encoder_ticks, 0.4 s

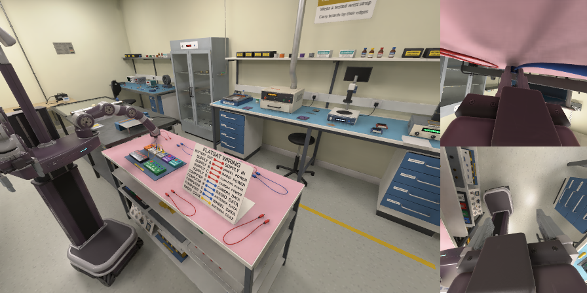R joints 19 -8 21 122 0 45 -19, 309 -273 298, 0 0 -100, 0 -100 0, 94. L joints 71 75 25 47 88 -46 139, 91 775 20, -56 60 -58, -74 -68 0, 14. Torso joints 821. Base. Camera 1320 -552 773, -33 82 -47, 93 36 -3
2264,1957,2289,3436,2048,2559,1832,94,2857,2906,2334,2588,3050,1524,3635,14,821,0,0,2048

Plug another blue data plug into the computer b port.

2265,1957,2289,3436,2048,2559,1831,94,2841,2751,2370,2723,3055,1534,3547,0,821,0,0,2048
